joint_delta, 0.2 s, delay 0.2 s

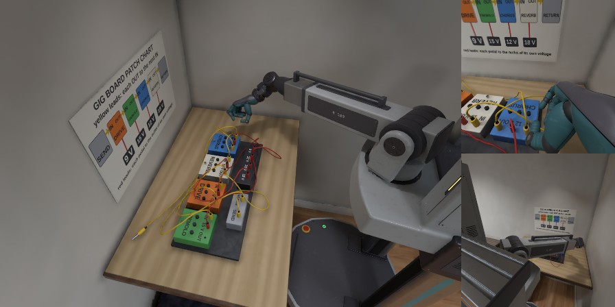R joints 33 79 80 50 -67 -33, 623 -178 144, 1 59 -81, 100 -6 -2, 9, tips 17 28 104, 17 68 105, 6 36 87, -9 31 78, -19 32 70. Torso joints 695. Base. Camera 322 685 902, 25 -64 -72, -94 -35 -1

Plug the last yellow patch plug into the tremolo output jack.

R423569488440547611501t500499500i500500500m500500500r500499499l501500500 B500500500
